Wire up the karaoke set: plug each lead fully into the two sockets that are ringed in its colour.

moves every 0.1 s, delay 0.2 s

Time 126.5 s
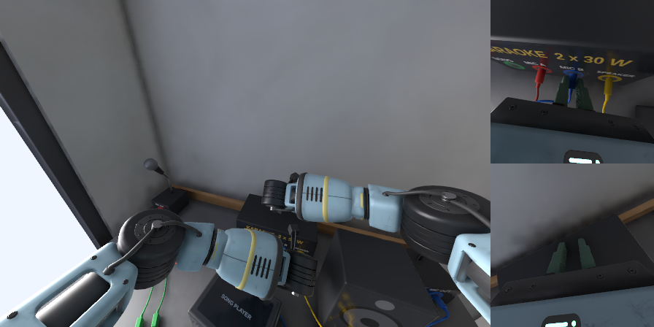C528 R540613376539572557582501443024e577552301 L526636340502574567591527468014e456564298

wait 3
R500510500 L503502506502501498518
R500502500 L501502501
R500493500 L500502500
R501483498 L499499498
R500474492501500500500 L498489494
R501474486502500498500 L497481489501500499500
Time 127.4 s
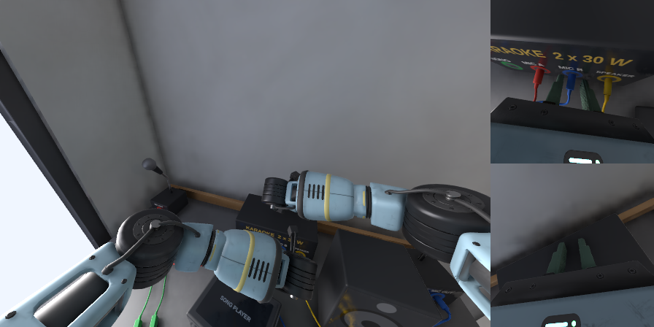C529 R539612374538574556582500443024e577551299 L526636339503573568591526468032e454564297

R501481481503500497500 L491474483502500496500
R501491478504501497500 L485470476503500494500e475480507
R501496480504501497500 L476470473504500492500e468480507
R501497485503500498500 L468472474505499490500e461483506
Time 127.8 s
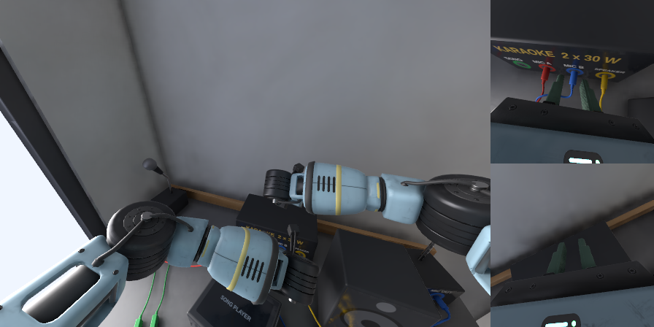C528 R540601370539571558583500444024e581545298 L524629334505572569592524468032e450559299

R500500491e503497499 L462474478505499490500
Re499496500 L459473483504499492500
L457472489504499493500
L456471493503498494500
